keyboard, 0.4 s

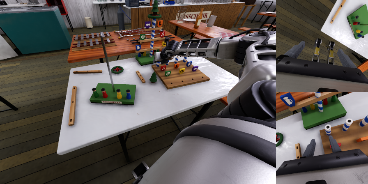R 141 356 661, -16 70 70, 97 -1 23, 45. L -306 96 120, 0 100 0, 79 0 61, 110. Base. Head -38 45. Camera 451, 0 71 71, 100 0 0

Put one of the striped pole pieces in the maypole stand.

R> d18 f4 w24 i3 e2 j1
